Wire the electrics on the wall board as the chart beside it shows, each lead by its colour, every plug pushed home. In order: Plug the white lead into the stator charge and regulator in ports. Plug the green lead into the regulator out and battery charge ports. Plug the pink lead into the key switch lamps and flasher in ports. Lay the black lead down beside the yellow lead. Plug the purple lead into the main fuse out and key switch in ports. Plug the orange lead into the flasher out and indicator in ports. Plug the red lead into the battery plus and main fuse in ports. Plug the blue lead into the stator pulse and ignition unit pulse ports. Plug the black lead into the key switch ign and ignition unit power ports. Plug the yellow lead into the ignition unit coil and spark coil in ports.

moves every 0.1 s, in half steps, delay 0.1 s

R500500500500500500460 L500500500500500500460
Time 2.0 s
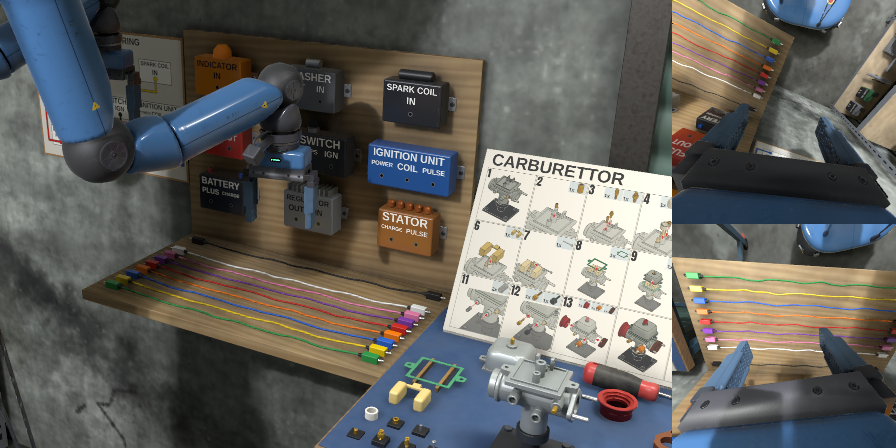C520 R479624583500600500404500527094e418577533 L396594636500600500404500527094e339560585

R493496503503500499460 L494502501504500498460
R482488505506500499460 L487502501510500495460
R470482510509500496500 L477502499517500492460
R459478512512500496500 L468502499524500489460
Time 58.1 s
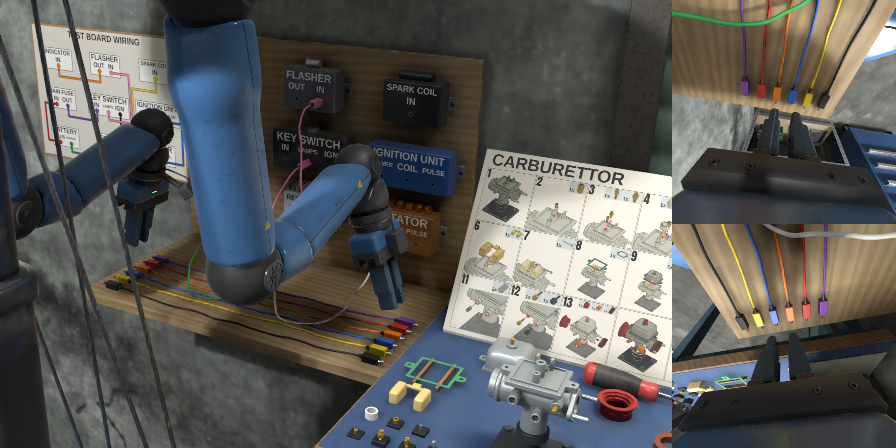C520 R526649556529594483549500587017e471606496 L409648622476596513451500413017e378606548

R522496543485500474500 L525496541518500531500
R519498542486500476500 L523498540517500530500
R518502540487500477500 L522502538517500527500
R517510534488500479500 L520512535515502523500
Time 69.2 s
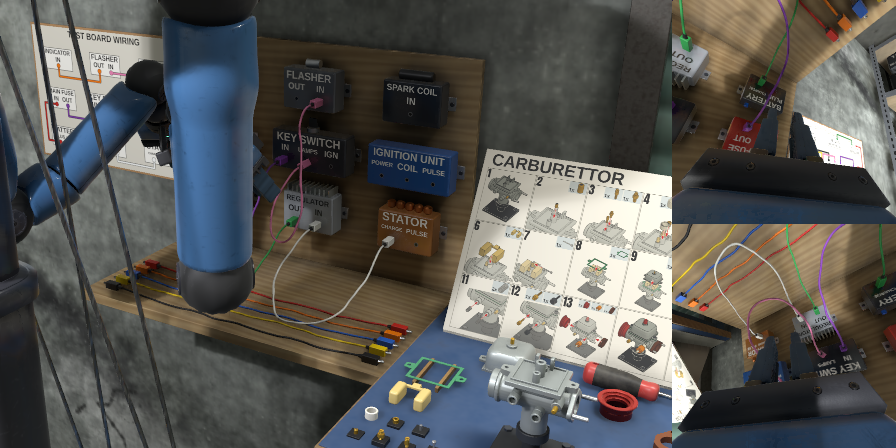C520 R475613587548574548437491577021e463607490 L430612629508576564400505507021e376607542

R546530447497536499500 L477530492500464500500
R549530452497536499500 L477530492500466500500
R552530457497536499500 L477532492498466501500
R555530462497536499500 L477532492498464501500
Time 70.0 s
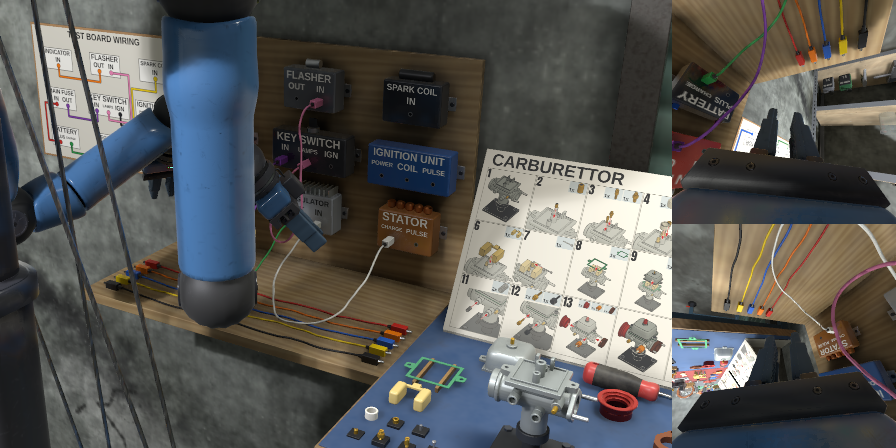C520 R497627567565575514486493599021e464607483 L420626625473577558411503454021e378606543

R558532477496534500500 L479534496498466501500
R559534478497536502500 L479536496498468501500
R558536481498536501500 L479540496498468501500
R557540484497536502500 L480542497500468500500
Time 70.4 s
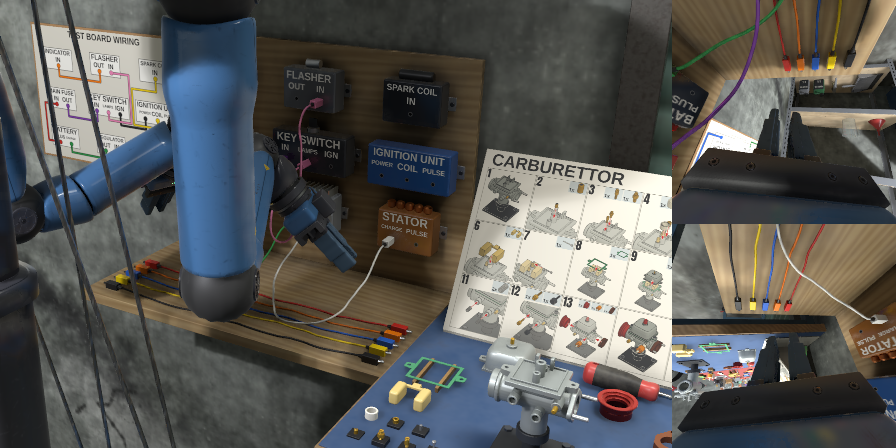C520 R510634562565576495513496599017e464607487 L415633624458577549426502433017e380606545

R553542488497534502500 L483544498500470500500
R546544492497532502500 L486548499498474501500
R538548495498528501500 L489552501498478501500
R531552498499522503500 L492556502498482501500
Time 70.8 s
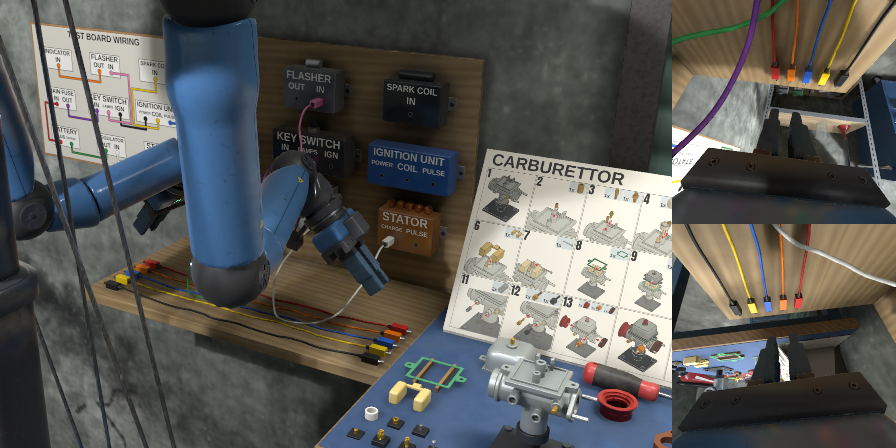C520 R522644559560576476538499592017e467606496 L411644624448577538443501418017e383605548

R519552501499514503500 L494554501498488501500
R507546501500506500500 L498546501
R500532500 L500532500
L499514498
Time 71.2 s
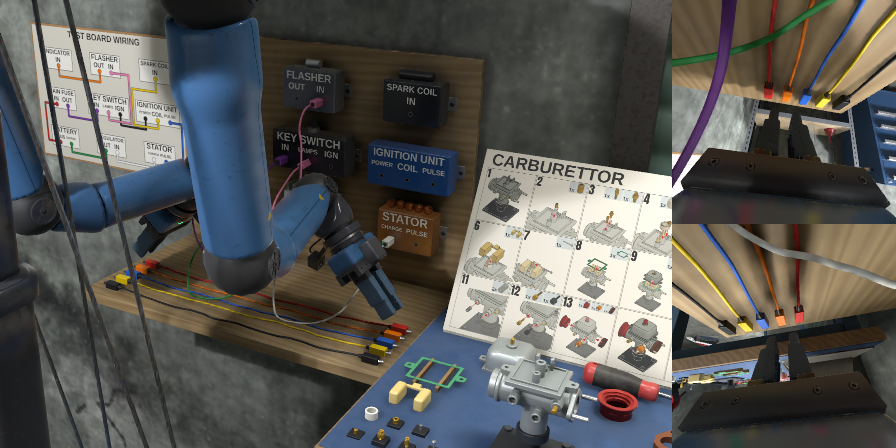C520 R527655559556576468549500587017e470605502 L410655625444576532451500413017e385605551

hold
R499500498
hold
R502508499 L500508500500498500500
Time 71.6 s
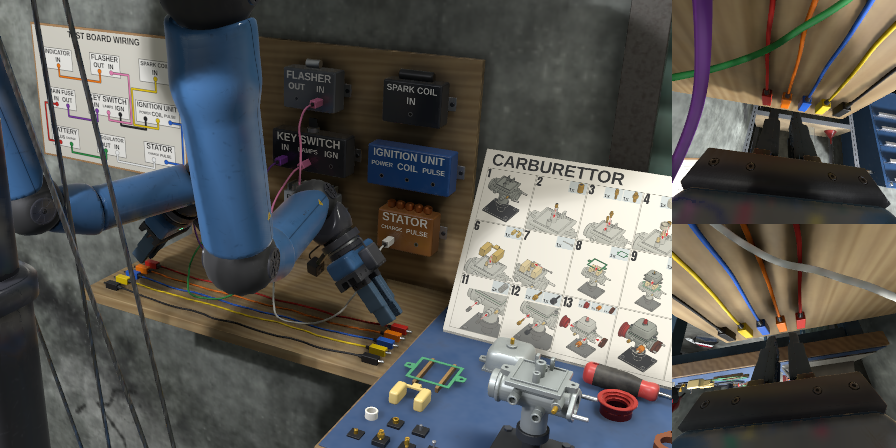C520 R526657559556576469549500587017e470605502 L410657624444577532451500413017e385605551

R502520499498502501500 L499520498500496500500
R501528497 L499528498
R500528500 L500528500
R500520500 L500518500
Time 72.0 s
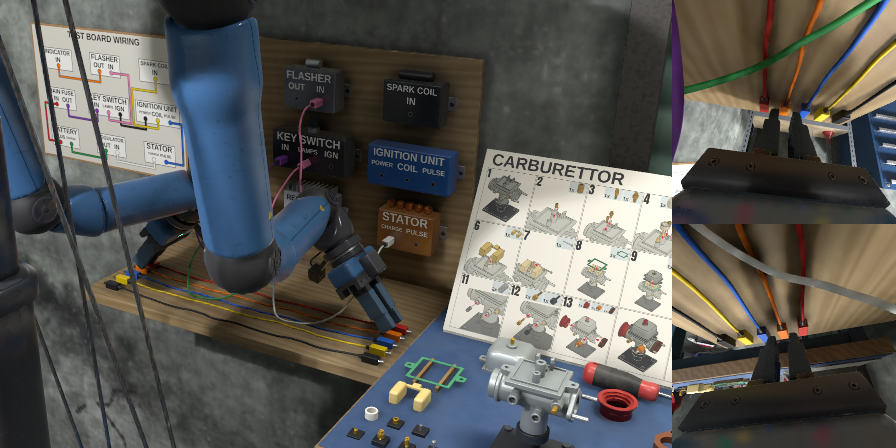C520 R527661559556576467550501587017e470605502 L410661624443577531452500412017e386604552

L500508500
R499502498
hold
R500500500501500502483 L500498500500500500483
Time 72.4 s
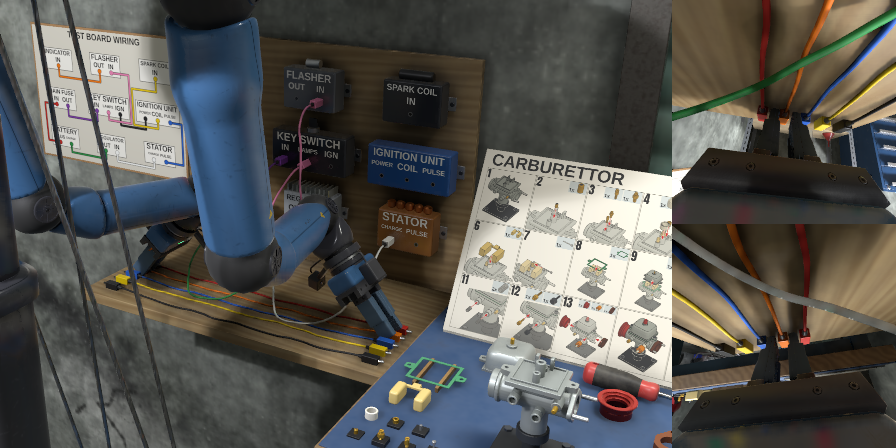C520 R527664559556576467550500587017e470605503 L410664624443577531452500412017e386604552

hold
R500498500
hold
hold
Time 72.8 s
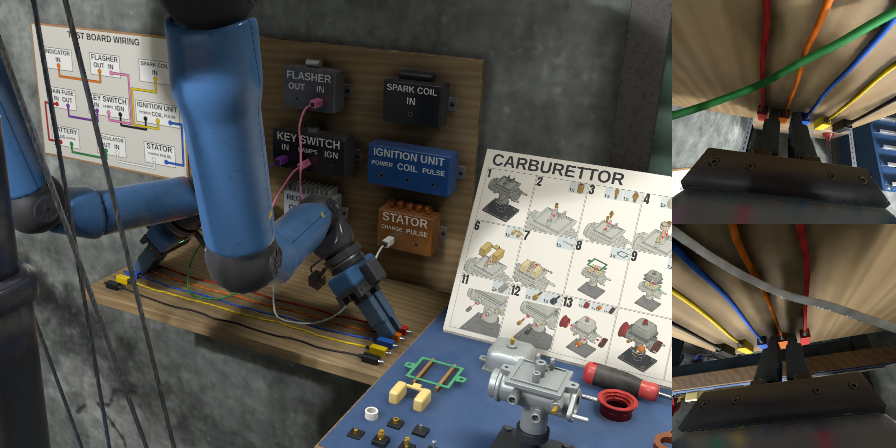C520 R527664559555577468550500587012e470605503 L410664624443577531452500412017e386604552

hold
hold
hold
R500480500 L500480500
R499458498 L501458497
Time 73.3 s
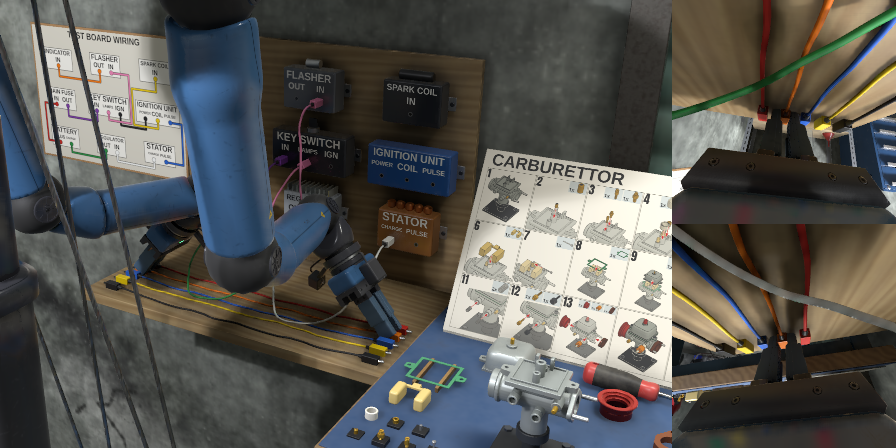C520 R527663559555577468550501587012e470605503 L410663624443577531452500412012e386604552

R494444490500496500500 L496444489500504500500
R487440477499490498500 L487440477500510500500
R475450455499480498500 L475450455500520500500
R460462437500470500500 L464462435500528500500
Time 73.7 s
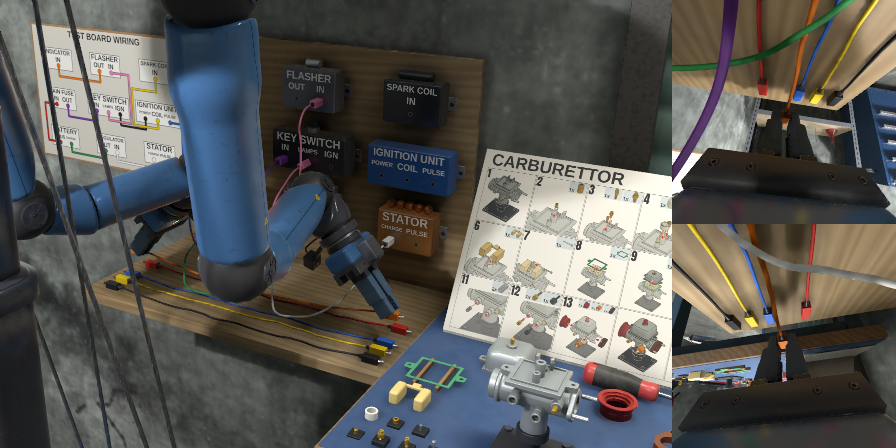C520 R525651556557577471545500589012e468606498 L409651621446577534447500415012e383605548

R453466437499464498500 L462466432501534502500
R449464451499464498500 L471466440501536502500
R447458484500464500500 L488460463501538502500
R445450517500462500500 L504452486500538500500
